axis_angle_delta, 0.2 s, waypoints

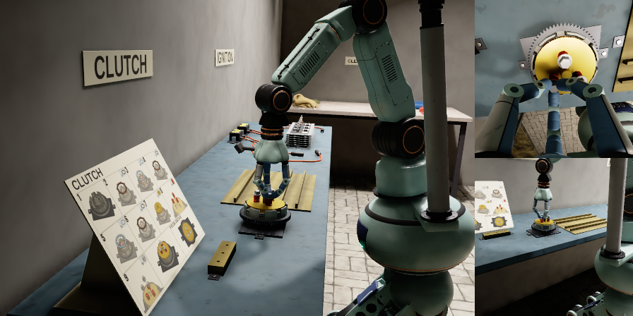R 328 208 95, 0 0 -100, -67 -74 0, 9, tips 0 -12 146, 10 6 145, -11 6 146. Base. Camera 260 1390 476, 13 -96 -24, -99 -14 3

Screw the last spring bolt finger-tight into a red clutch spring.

position: 0.0 0.0 0.0; rotation: -0.01 -0.04 -1.00 0.5; gripper: 0.0; thumb: 0.0 1.1 -0.6; index: -1.4 -0.8 -0.9; middle: 1.4 -0.9 -0.9
base: 0.0 0.0 0.0
